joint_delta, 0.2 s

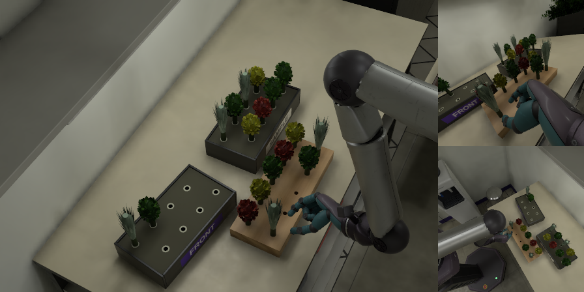R joints 12 90 12 117 10 -89 58, 469 -5 90, 72 35 -60, 44 -90 0, 17, tips 15 24 124, 16 69 125, 6 43 74, -10 40 66, -21 39 59. Torso joints 891. Base. Camera 282 682 1257, 29 -55 -78, -91 -40 -6

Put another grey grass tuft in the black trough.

R486519516439516538482499t500500500i500500500m500500500r500500500l500500500
